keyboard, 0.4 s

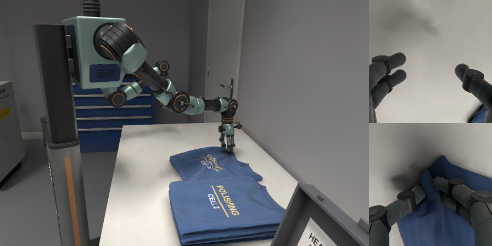R 221 540 1244, 3 100 1, 40 -1 -91, 13, tips 0 -15 145, 12 11 147, -12 20 146. L -77 391 1533, 21 98 -5, 85 -21 -49, 60, tips 0 39 146, 12 -38 147, -12 -38 146. Base. Camera 559, 1 31 95, 100 -2 0

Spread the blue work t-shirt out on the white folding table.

R> x13 thumb 0 5 0 index 0 -6 0 middle 0 -3 0 L> x1
